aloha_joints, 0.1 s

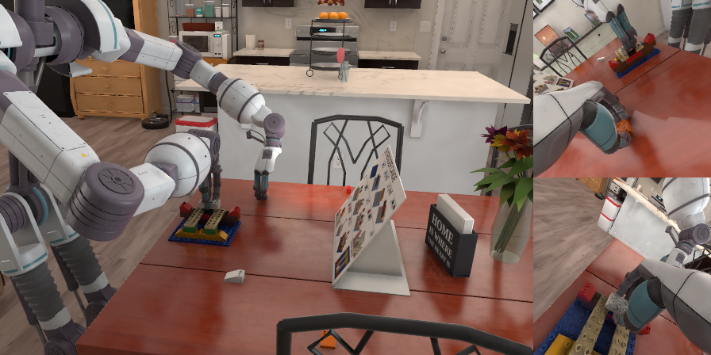R joints 67 15 -92 108 58 -54 -4, 382 250 861, 0 -1 -100, -11 99 -1, 25, tips 22 34 153, 34 79 154, 9 79 154. L joints 45 75 -64 88 120 -56 -94, 490 494 799, 0 0 -100, -11 99 0, 26, tips 22 -34 153, 33 -81 154, 9 -80 154. Torso joints 551. Base. Camera 906 -961 1452, -25 90 -36, 96 27 1
[0.778, 1.302, -1.111, 1.530, 2.094, -0.982, -1.642, 0.22, 0.022, -0.034, 0.153, 0.033, -0.081, 0.154, 0.009, -0.080, 0.154, 1.174, 0.265, -1.597, 1.884, 1.017, -0.943, -0.071, 0.21, 0.022, 0.034, 0.153, 0.034, 0.079, 0.154, 0.009, 0.079, 0.154, 0.551, 0.000, 0.000, 0.000]

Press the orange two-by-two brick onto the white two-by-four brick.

[0.781, 1.303, -1.109, 1.531, 2.094, -0.983, -1.641, 0.09, 0.026, -0.068, 0.140, 0.031, -0.064, 0.149, 0.008, -0.064, 0.147, 1.153, 0.294, -1.590, 1.888, 1.022, -0.887, -0.106, 0.09, 0.025, 0.069, 0.141, 0.032, 0.064, 0.149, 0.008, 0.064, 0.148, 0.550, 0.000, 0.000, 0.000]
